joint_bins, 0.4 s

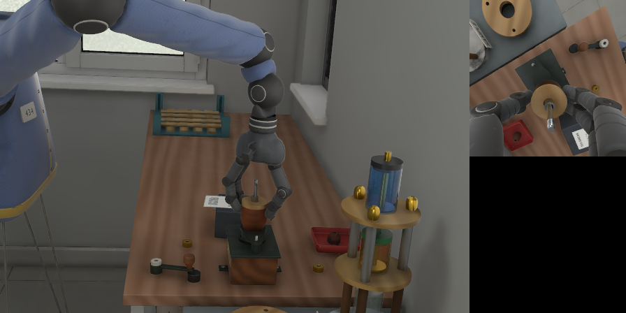R joints 130 40 -130 108 -70 26 -2, 735 -287 158, -2 1 -100, -89 45 2, 51, tips 0 -38 176, 15 36 178, -15 36 178. Torso joints 530. Base. Camera 703 -1702 737, -1 95 -31, 100 3 6

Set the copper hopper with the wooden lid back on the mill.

129 128 128 127 127 129 127 111 128 121 128 128 134 128 128 134 128 128 128 128 128
